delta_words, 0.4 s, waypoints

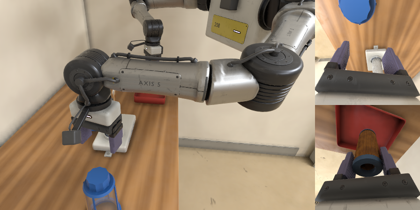R -12 374 938, 0 100 0, -38 0 93, 53. L -122 336 367, 0 100 1, -94 0 34, 73. Base. Camera 529, 2 54 84, 100 -4 0

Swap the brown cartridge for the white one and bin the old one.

R up 1 close 10 L right 7 near 74 ccw 8 B500500500
